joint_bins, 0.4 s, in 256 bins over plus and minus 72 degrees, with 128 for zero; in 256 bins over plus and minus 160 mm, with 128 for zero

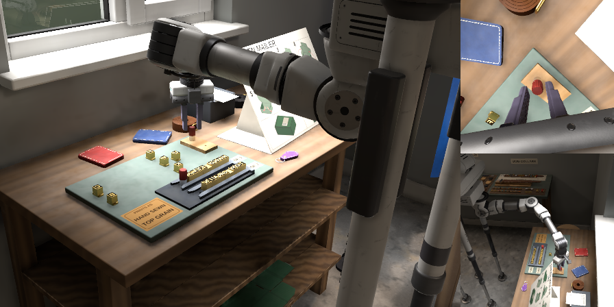R joints -14 96 108 70 78 76 -22, 830 -208 74, 0 0 -100, -53 -85 0, 28. Torso joints 615. Base. Camera -117 678 618, 60 -67 -44, -73 -68 3

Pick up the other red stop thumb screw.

128 127 129 128 129 127 128 65 128 128 128 128
